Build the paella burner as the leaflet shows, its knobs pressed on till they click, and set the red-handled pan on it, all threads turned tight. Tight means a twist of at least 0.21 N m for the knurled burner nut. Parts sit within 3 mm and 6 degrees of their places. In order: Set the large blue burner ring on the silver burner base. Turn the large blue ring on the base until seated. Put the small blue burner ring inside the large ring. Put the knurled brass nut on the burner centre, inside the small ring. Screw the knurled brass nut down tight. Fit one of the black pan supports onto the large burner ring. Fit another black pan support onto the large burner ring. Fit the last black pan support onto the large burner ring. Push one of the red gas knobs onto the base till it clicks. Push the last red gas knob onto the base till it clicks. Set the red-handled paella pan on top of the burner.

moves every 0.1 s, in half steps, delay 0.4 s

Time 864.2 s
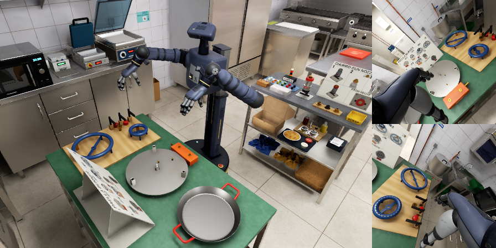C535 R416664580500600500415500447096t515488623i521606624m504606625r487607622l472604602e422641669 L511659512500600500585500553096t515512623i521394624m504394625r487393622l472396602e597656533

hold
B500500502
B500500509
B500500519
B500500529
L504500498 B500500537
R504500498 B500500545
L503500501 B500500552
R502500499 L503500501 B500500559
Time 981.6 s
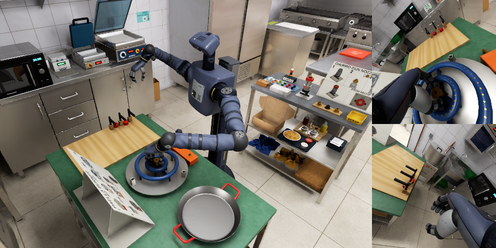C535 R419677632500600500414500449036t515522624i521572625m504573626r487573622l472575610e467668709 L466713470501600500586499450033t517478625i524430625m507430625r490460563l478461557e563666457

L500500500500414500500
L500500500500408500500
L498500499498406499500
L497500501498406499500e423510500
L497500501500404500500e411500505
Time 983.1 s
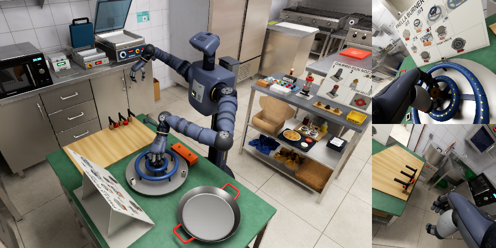C535 R419677632500600500414500449036t515522624i521572625m504573626r487573622l472575610e467668709 L466712471501600500535500594026t516474624i524433625m506433625r490460566l479461559e546668458

L500498496502590501500t498474491i499511497m500513495r500500497l500500498
L499498497502584501500r500500497l500500498
L498498496501582503500l500500498
L499498495501582503500t498474491i498509498r500499497l500499498
L498498496502584501500t497478492i499507498m499510496l500499498
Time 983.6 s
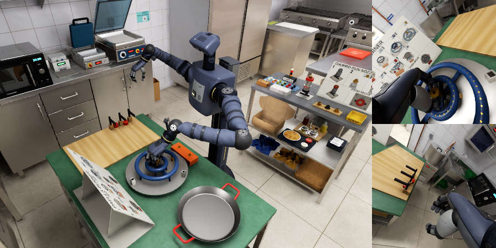C535 R419677632500600500414500449036t515522624i521572625m504573626r487573622l472575610e467668709 L467713471501600500597499522021t518471624i524436624m506434625r490460561l479460555e568663457

L496500495500588500500t496480493i499507498m499510497
L495498497500588500500t496485496i499505499m500507498
L495498497502560501500t498494498i499502499m500503499
L495500497502526501500t500501500i500499500m501500500r500500501l500500501
L497498498500504500500t500501500i500498500m500498500
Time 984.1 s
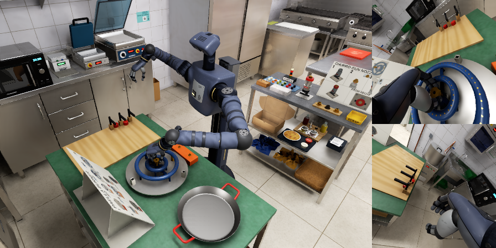C535 R419677632500600500414500449036t515522624i521572625m504573626r487573622l472575610e467668709 L467713471501600500589499455021t518471624i524436625m506434625r491459557l479460552e567664457

L497498498500490500500t499502500i500497500m500496500
L498500499500458500500t499503500i500496500m500495500
L500502500500426500500t498505500i500494500r500500502l500500502
L502500501500414500500t497505499r500500504
L501498503499416502500t497502500r500501503l501501505
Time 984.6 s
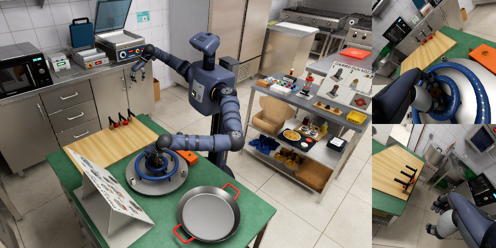C535 R419677632500600500414500449036t515522624i521572625m504573626r487573622l472575610e467668709 L466712471500600500569500427026t519474625i524434625m507432625r491459558l478459552e558667457

L499500502499418502500
L499500502502418501500r499500502l500501504
L500500500502416501500r500500502
L500500500500410500500r500500502
L498500499500406500500r500500502
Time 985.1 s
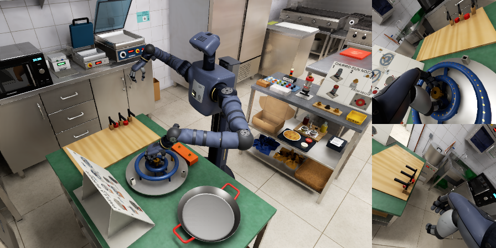C535 R419677632500600500414500449036t515522624i521572625m504573626r487573622l472575610e467668709 L466712471501600499599499486037t516480624i524428625m507428625r491460561l479460556e568665457

L498498499500406500500r500500502
L498500499498420499500
L500500500498456499500r500500501
L500502500499486497500
hold
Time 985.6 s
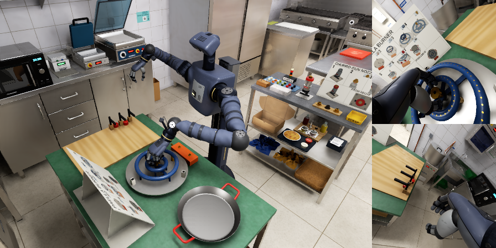C535 R419677632500600500414500449036t515522624i521572625m504573626r487573622l472575610e467668709 L466712471500600501577500563036t515479624i524427625m507428625r490460564l478461559e563666456

hold
L500500500
L500500500500498500500
L500500500500468500500
L502500501500434500500t500497500i500502500m500502500
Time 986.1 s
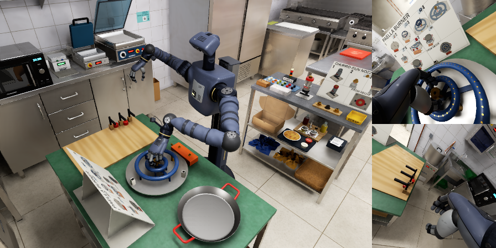C535 R419677632500600500414500449036t515522624i521572625m504573626r487573622l472575610e467668709 L466712471500600500556500583036t515479624i524427625m507428625r490460565l478461559e554668457

L499500502500446500500t500495500i500504500m500505500
Lt500495500
L500500500500502500500t500495500i500504500m500505500
L503500499500512500500t500500499i500504500m500504500
L503500499500544500500i500504500m499500500
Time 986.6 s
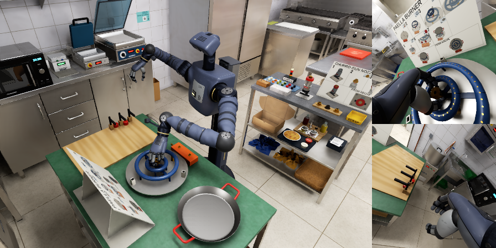C535 R419677632500600500414500449036t515522624i521572625m504573626r487573622l472575610e467668709 L466712471500600500530500595034t515478624i524428625m507429625r490460565l478461559e548669458

L501500498500584500500t500490498m499504499
L502500501500606500500t501479495i499506498m500508497r500499498l501500498
L502498501500610500500t502470490i498511496m500513494r500500497e588480497
L501498498500602500500m500513494l501499497e566476500
L499498497501592503500t499474491i498511497m499515494r500500497
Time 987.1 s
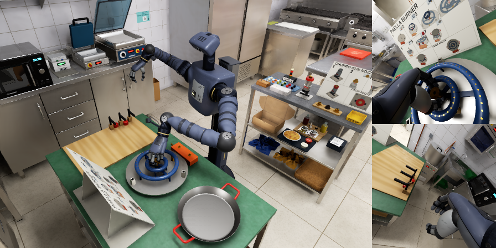C535 R419677632500600500414500449036t515522624i521572625m504573626r487573622l472575610e467668709 L466713471501600500557500582026t516475624i524434625m506433625r490460565l478461559e554669457

L498498496501586503500r500500497l501500498
L498498496502584501500r500500497l500500498
L498498496502582501500t497476491i499509497m500512495r500500497l500500498
L498498496502586501500t496479493i499508497m501511496l500500498
L498498496502592501500t496482494i499506498m501510496r500499497l500499498e450506498
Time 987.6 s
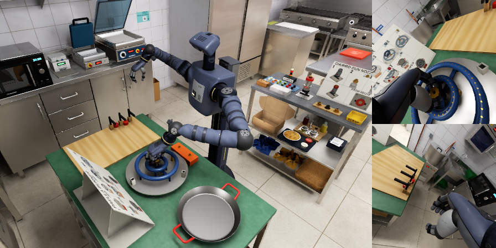C535 R419677632500600500414500449036t515522624i521572625m504573626r487573622l472575610e467668709 L467713471501600499600499504021t518471624i523436625m505435625r490460561l479460556e569665457

L497498498502584501500t497488497i499504499m500506498r500500499l500500499
L497498498501552503500t499497499i500501500m499502499r500500501l500500501
Lt500501500i500499500m499499500
L496498500500498500500t499502500i500498500m499498500
L496498500501480498500t499503500i500497500m500497500
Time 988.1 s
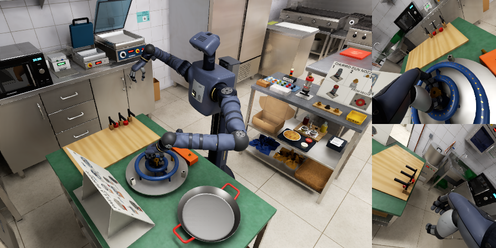C535 R419677632500600500414500449036t515522624i521572625m504573626r487573622l472575610e467668709 L467713471501600500573499432022t518472624i524435625m506434625r491460558l479459552e560667457

L498500499501448498500t499505500i500495500m500495500r500500501l500500501
L500500500500422500500t497504500i500495500r500500503l500500502
L503500502499414502500t497503500i500497500m501498500r500500504
L502498501499416502500t498501500m501499500r499500504l500500502
L499500502500418500500t499500500r499499503l500500502
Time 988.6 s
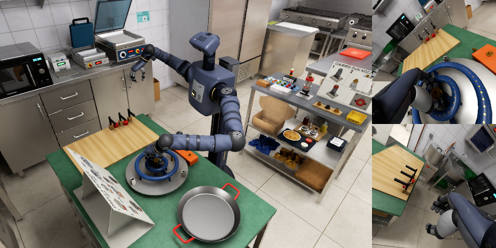C535 R419677632500600500414500449036t515522624i521572625m504573626r487573622l472575610e467668709 L466712470500600500576500434029t519476624i524432625m505431625r491460559l479460554e560667457

L499500502502418501500r500500502
L500500500500414500500i500499500r500500502l500500502
L500500500500410500500
L498500499500406500500
L498500499500404500500l501501501
